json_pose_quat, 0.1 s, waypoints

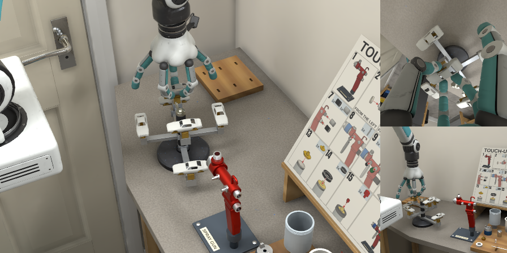R 470 71 154, -1 0 -100, -26 -96 0, 27, tips 0 -19 146, 89 -29 145, 13 18 146, -14 19 146, -89 -29 145. Base. Camera 68 -989 1030, 28 70 -66, 91 -41 -4
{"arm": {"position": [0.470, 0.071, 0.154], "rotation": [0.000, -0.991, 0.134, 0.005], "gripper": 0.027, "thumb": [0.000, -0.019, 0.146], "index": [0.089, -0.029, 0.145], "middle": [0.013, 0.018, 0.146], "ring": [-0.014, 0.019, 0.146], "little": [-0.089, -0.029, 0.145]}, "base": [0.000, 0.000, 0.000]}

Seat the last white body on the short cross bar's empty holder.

{"arm": {"position": [0.470, 0.072, 0.153], "rotation": [0.000, -0.991, 0.132, 0.001], "gripper": 0.014, "thumb": [0.000, -0.011, 0.142], "index": [0.090, -0.029, 0.145], "middle": [0.012, 0.010, 0.143], "ring": [-0.013, 0.013, 0.144]}, "base": [0.001, 0.000, 0.000]}
